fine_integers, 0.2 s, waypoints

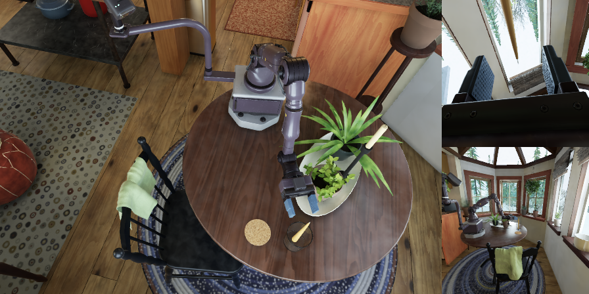R 536 138 928, 96 25 -9, -25 97 0, 64. Camera 859 -102 1804, -52 -3 -86, -8 100 1
53618,13811,92751,-2121,16507,1957,6388

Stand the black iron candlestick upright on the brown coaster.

53377,13922,98107,-2315,17813,1819,6388
